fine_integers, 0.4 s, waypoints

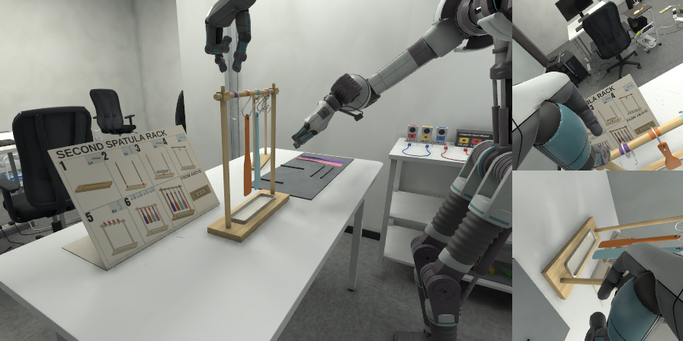R 567 51 186, 62 -22 -75, 26 96 -7, 10, tips 24 37 133, 26 80 135, 8 54 93. L 695 375 450, 0 0 -100, -98 19 0, 7, tips 22 -38 153, 24 -77 155, 8 -54 93. Base. Camera 420 1089 420, 27 -91 -30, -96 -28 -1
56675,5103,18644,2841,24119,-2090,1035,2428,3662,13332,2608,8037,13526,841,5437,9279,69511,37464,44985,-19959,24234,-2,693,2193,-3841,15314,2377,-7706,15468,846,-5442,9345,0,0,0

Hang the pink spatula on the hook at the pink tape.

55552,-9738,15789,3457,27159,-1870,1036,2424,3652,13332,2608,8043,13566,838,5443,9279,69475,37482,44953,-19963,24234,17,622,2181,-3864,15282,2373,-7728,15469,845,-5511,9286,1,16,1
